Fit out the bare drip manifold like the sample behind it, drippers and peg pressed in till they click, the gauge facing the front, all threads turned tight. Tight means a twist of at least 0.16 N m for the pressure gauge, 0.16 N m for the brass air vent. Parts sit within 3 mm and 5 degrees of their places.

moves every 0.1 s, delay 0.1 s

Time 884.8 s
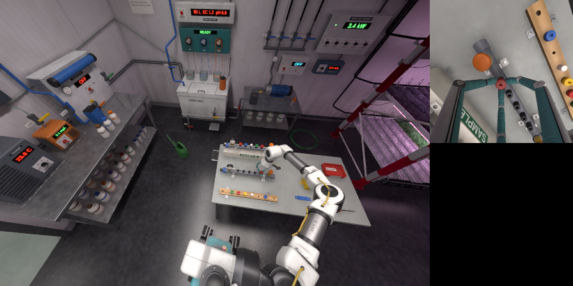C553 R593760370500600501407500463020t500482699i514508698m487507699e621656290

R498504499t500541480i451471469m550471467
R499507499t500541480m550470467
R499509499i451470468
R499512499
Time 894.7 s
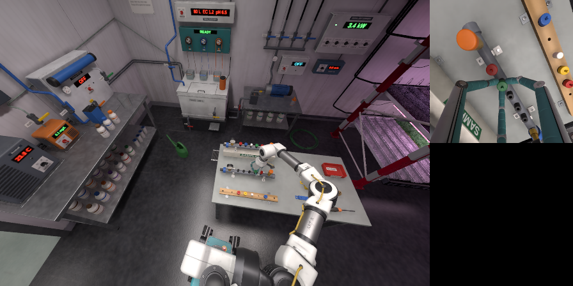C553 R583760372499600501407499463019t500487698i514509698m485510699e617656295

R498514499t500540480i449472468m551469467
R498515499t500541479i450471468m550469468
R498516499
R498516499
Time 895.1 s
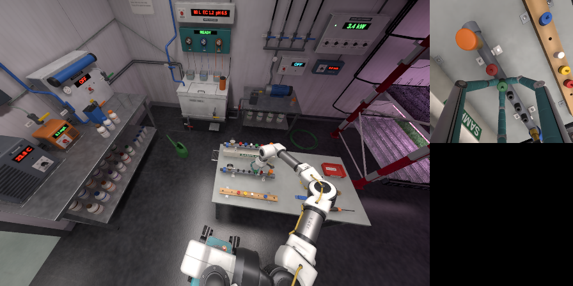C553 R583761373499600501407499463018t500487697i514508698m486510698e617657296

hold
hold
hold
R498510498
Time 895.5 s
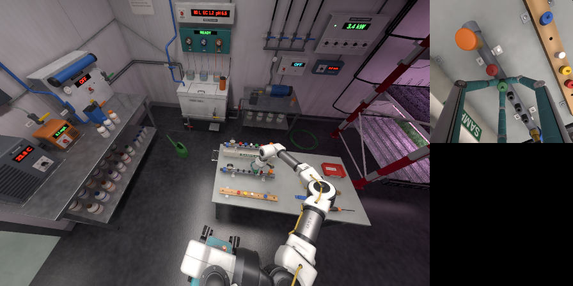C553 R583761374499600501407499463018t500488697i515508698m486511698e617657297

R498505498
R498501498
R498498498
R498497498
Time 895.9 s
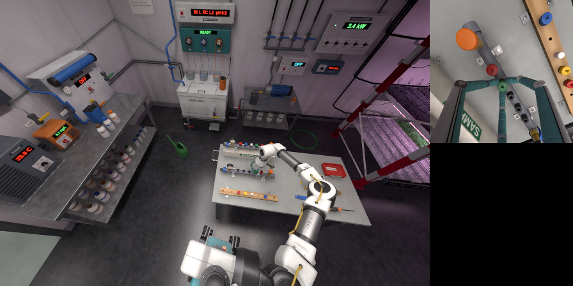C553 R583761373499600501407499463018t500488697i515507698m486511698e616657296

R497496498
hold
Rt500537483i454474473m545471473
Rt500541480i450472468m550469468
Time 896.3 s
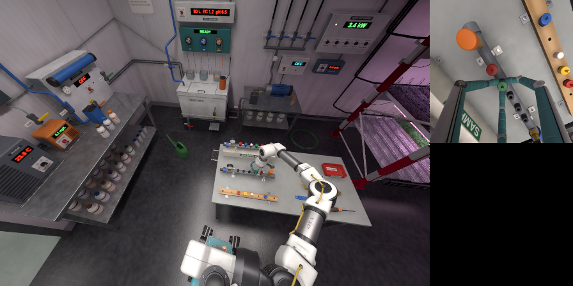C553 R583760372499600500407499463018t500488697i514507698m486511698e616656294

hold
hold
R498498499t500522492i473485488m527483488
Rt500499500i500500501m500500501
R498499499i501500500m499500500
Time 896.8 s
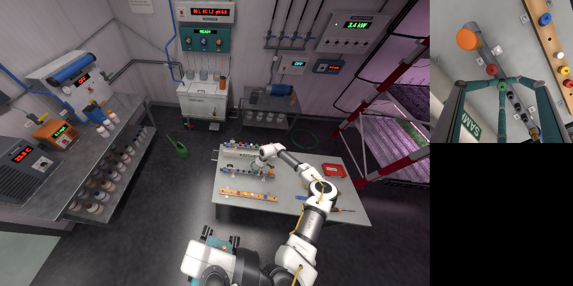C553 R583760371499600500407499463018t500487697i515507698m486511698e616656294

Rt500499500i501501500m499501500
Rt500499499i501501499m499501499
R498497498i501501500m499501500
R496492491t500490500i508505500m492504500
R494486481t500486502i508506501m491504501
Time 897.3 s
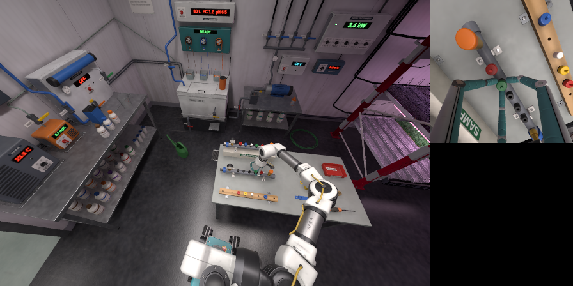C553 R583760371499600500407499463026t500483697i517509699m483512699e617656294

R490487465t500487502m493502501
R486491450t500495501
R482495442i501501500e522485475
R481497439t500502500
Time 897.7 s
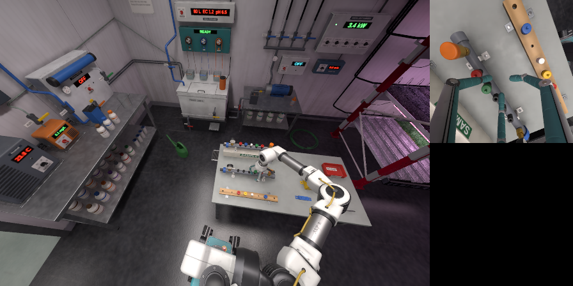C553 R580757361499600501407500463047t500469699i525514699m475515700e623652288

R480500439499499500500t500501500
R481503441
R484510452
R489514466
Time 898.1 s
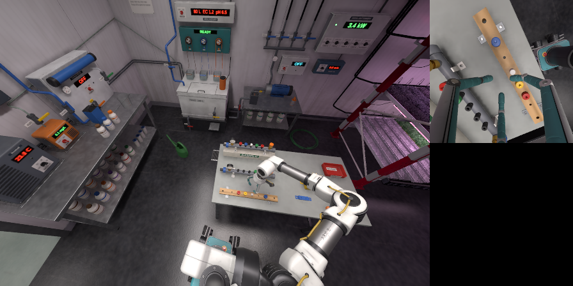C553 R573757337499600501408500462046t500470699i525515699m475515700e630647280

R493513481
hold
hold
hold
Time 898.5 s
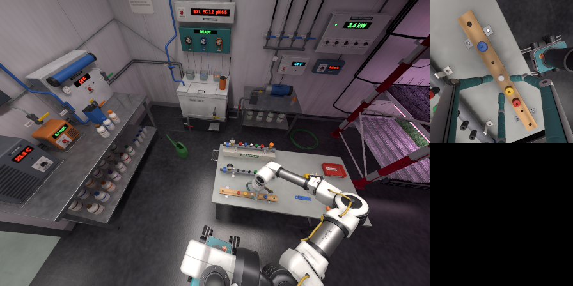C553 R571761331499600500408499462046t500470699i525515699m475515700e631649278

R499499499
hold
hold
hold
R499500499
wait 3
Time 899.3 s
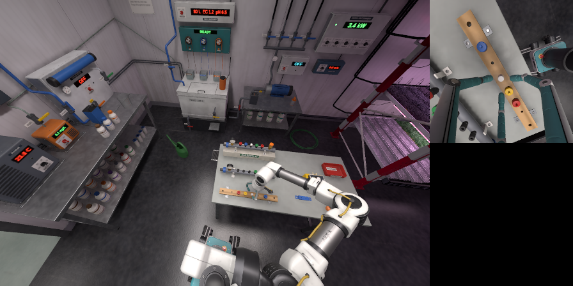C553 R571761331499600500408499462046t500470699i525515699m475515700e631649278

R499507499500501499500t500502500i498499500m503498500
R500515499500501498500t500504500i496498500m505497500
R499521499
R499520500t500504500i496498500m505497500
R499517499t500504500i496498500m505497500e499508502
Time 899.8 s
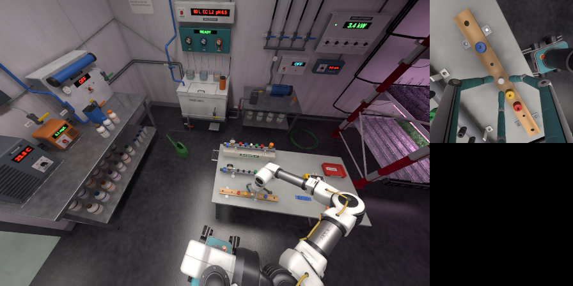C553 R571765331500600500407500463039t500473699i523513699m478513700e630651280

R499512499t500504500i496498500e499505502
Rt500504500i496497500m505497500
R499503499t500504500i496497500m504497500
Rt500504500i496498500m504497500
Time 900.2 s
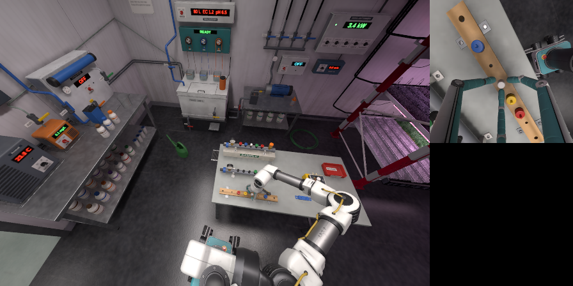C553 R571771331501600500407501463027t500479699i518511699m484509700e629654281

Rt500504500i496498500m505497500
Rt500504500i496498500m505498500
Rt500504500i496498500m501500500
Rt500504500i496498500
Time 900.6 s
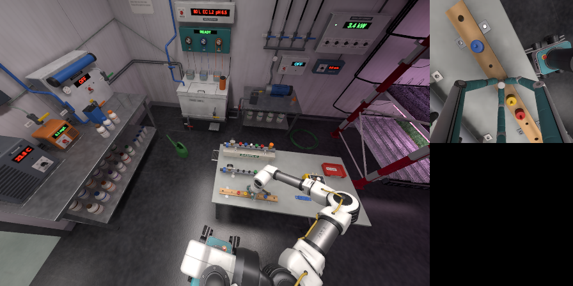C553 R571772330501600500407501463016t500484699i513508699m489506700e629654281

Rt500501500i499499500m503498499
Rt500505498i493495497m511494496
Rt500508497i488492495m516491494
hold
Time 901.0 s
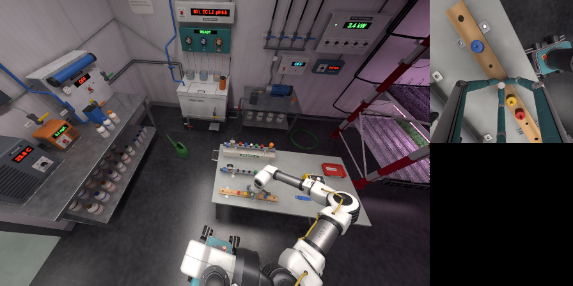C553 R571772330501600500407501463014t500486699i512507700m489506700e629654281

R499497501m513492495
R499487507i488494495
R499475516
R498467532m512493495
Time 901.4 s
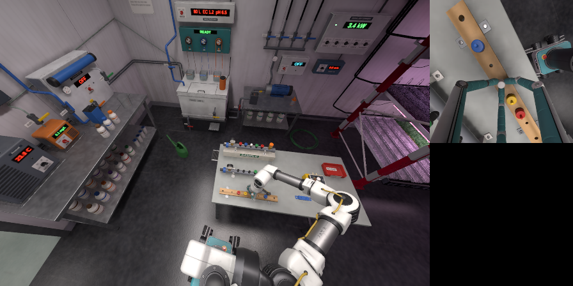C553 R571771331501600500407501463013t500486699i512507699m491506700e629653281

R498464547t500509497i487493495m513493495
R498464557t500508497m512493495
R498466560
R498467561e474493526
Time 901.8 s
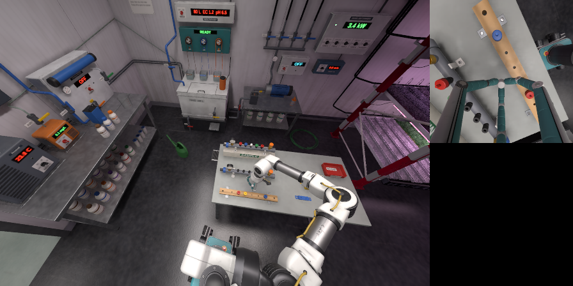C553 R571759346501600500407501463012t500486699i512507699m491505700e625650286

R498469560
R498478553
R498489541
R499497524
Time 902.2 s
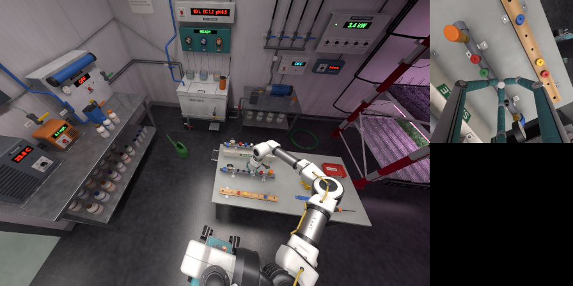C553 R571749365501600499407500463012t500486699i512507699m491505700e615648295

hold
hold
hold
R499508499501500500500
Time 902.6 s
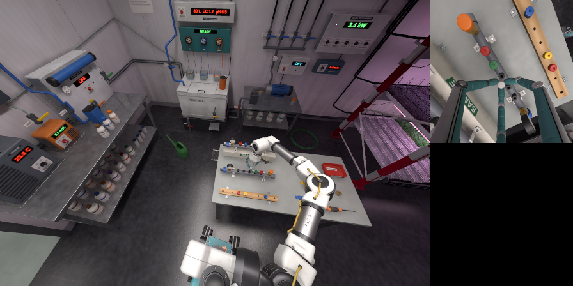C553 R571748373501600500407500463012t500486699i512507699m491505700e612649298

R498518500
R498523499501500500500
R498520499
R499516499
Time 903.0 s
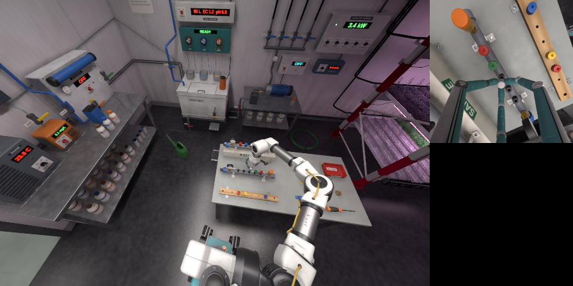C553 R571752374500600500407501463012t500486699i512507699m491505700e611652299

R499512499
R499509500
R499507499
R499507499
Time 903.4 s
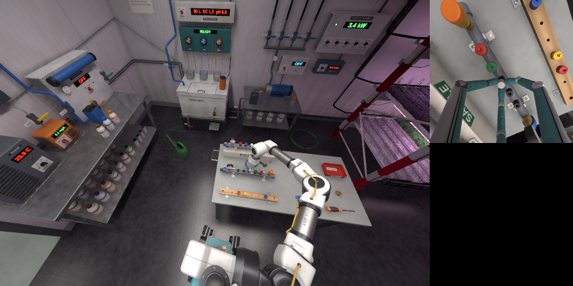C553 R571758374500600501407501463012t500486698i512507699m491505700e611654299

R499507499t500510497i486492494m515493494
Rt500512496i484491494m517492493
Ri483490494
Rm517491493
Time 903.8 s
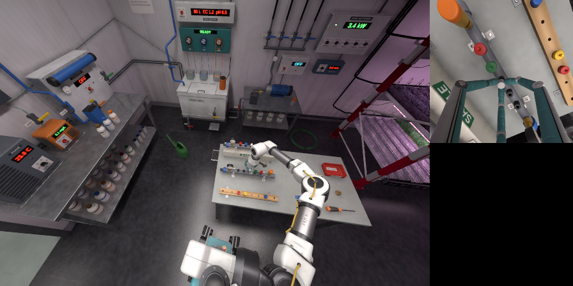C553 R571759374500600501407501463012t500486698i511507698m491505699e611655300

hold
hold
R500505499t500522492i470482486m530484485
R500506499t500536483i454473472m545475471
R500508499t500540480i449470466m550471465
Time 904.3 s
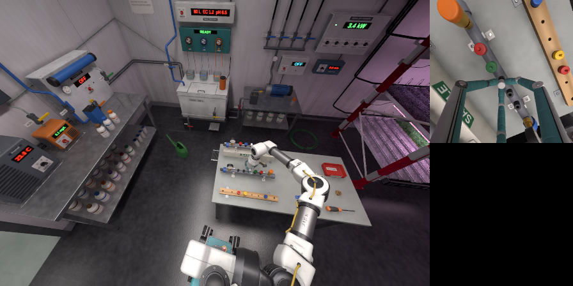C553 R571759374500600501407501463011t500487698i511507698m492505699e611655300

R499511499m550471465
R499513498t500538481i449468465
R499513499
R499514498i450470467m549470465
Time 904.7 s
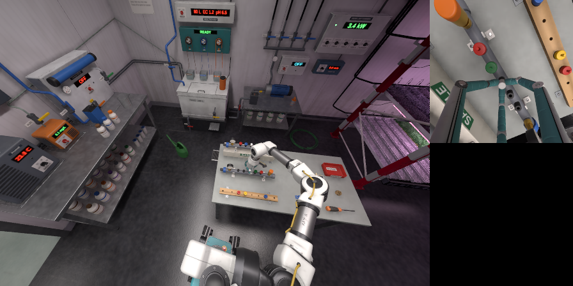C553 R571760375500600501407501463010t500489697i511508698m493506698e611656301

R499515499
R499515499499500500500
hold
hold
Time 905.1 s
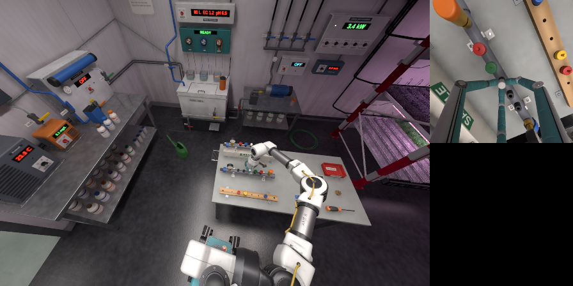C553 R571761376500600502407500463010t500488697i511507698m493505698e611657302

R499510498
R499505498
R499501498
R499498498
